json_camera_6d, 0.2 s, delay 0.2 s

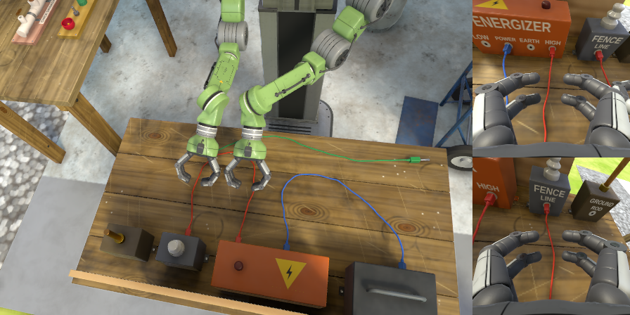R -124 78 1026, -23 96 18, -97 -22 -5, 32, tips 18 -24 131, 18 23 131, -18 24 131, -18 -24 131. L 28 92 994, -10 98 17, -98 -13 13, 32, tips 18 24 130, 18 -24 131, -18 -24 131, -18 24 131. Base. Camera 1041, -12 -43 -90
{"right": {"position": [-0.124, 0.078, 1.026], "rotation": [0.006, 0.188, -0.982, -0.973, -0.225, -0.049], "gripper": 0.032, "thumb": [0.018, -0.024, 0.131], "index": [0.018, 0.023, 0.131], "middle": [-0.018, 0.024, 0.131], "ring": [-0.018, -0.024, 0.131]}, "left": {"position": [0.028, 0.092, 0.994], "rotation": [-0.149, 0.158, -0.976, -0.984, -0.126, 0.129], "gripper": 0.032, "thumb": [0.018, 0.024, 0.130], "index": [0.018, -0.024, 0.131], "middle": [-0.018, -0.024, 0.131], "ring": [-0.018, 0.024, 0.131]}, "base": [0.000, 0.000, 0.000]}

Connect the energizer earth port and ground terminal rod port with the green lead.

{"right": {"position": [-0.126, 0.060, 1.035], "rotation": [-0.152, 0.182, -0.971, -0.912, -0.405, 0.067], "gripper": 0.032, "thumb": [0.018, -0.024, 0.131], "index": [0.018, 0.023, 0.131], "middle": [-0.018, 0.024, 0.131], "ring": [-0.018, -0.023, 0.131]}, "left": {"position": [0.096, 0.077, 0.994], "rotation": [-0.036, 0.176, -0.984, -0.998, 0.037, 0.043], "gripper": 0.032, "thumb": [0.018, 0.024, 0.131], "index": [0.018, -0.024, 0.131], "middle": [-0.018, -0.024, 0.131], "ring": [-0.018, 0.024, 0.131]}, "base": [0.000, 0.000, 0.000]}
